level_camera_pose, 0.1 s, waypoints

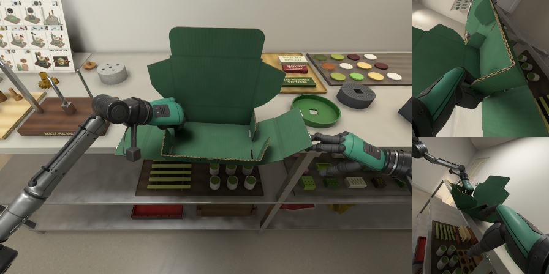R 287 428 307, -60 73 32, -65 -68 34, 95, tips 15 -8 124, 24 102 126, 6 101 126, -10 40 66, -22 39 60. L -91 425 426, 1 87 50, -96 15 -23, 0, tips 8 -40 122, 20 -49 125, 6 -52 125, -10 -43 56, -22 -41 51. Base. Head 0 41. Camera 1304, 0 74 67, 100 0 0
R572607327440573532435432534095t500500500i500500500m500500500r500500500l500500500 L477606357501587550404515477000t500500500i500500500m500500500r500500500l500500500 B500500500 E500500

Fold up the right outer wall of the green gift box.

R570603328446581521426442534095m500501500 L477610357501588547403513478000t511473487i499515493m499515493l501501501
